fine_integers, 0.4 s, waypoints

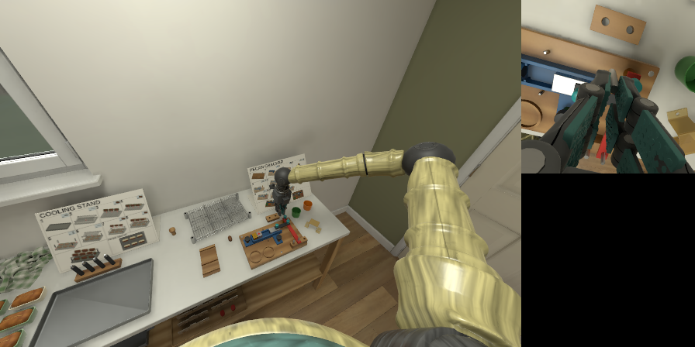R 707 -316 146, 1 0 -100, 10 -100 0, 8. Base. Camera 133 -27 865, 77 -24 -60, -30 -95 0
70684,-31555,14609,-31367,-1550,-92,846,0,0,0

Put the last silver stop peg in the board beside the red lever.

57229,-39385,13157,-31376,-1692,-29,46,0,1,0
